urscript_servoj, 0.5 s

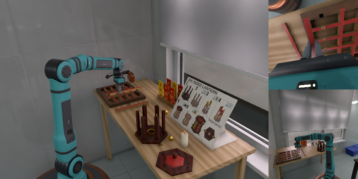R joints -26 2 106 1 74 34, 594 259 104, -4 0 -100, 15 99 0, 13. Base. Camera -173 -1218 833, 48 78 -40, 84 -54 -6
servoj([-0.4455, 0.0269, 1.8514, 0.0174, 1.2938, 0.5935])
rq_move(225)
set_base([0.000, 0.000, 0.0000])

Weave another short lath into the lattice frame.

servoj([-0.5176, 0.0847, 1.8732, 0.0265, 1.2090, 0.6619])
rq_move(255)
set_base([0.000, 0.000, 0.0001])
